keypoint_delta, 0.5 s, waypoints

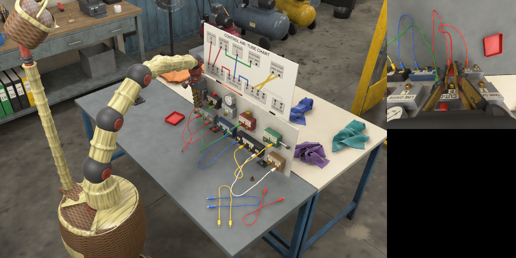R 14 1162 1724, 8 100 5, -63 1 78, 11. Base. Camera 1394, -1 61 79, 100 2 0

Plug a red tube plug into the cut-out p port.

R506506504495499509508499492
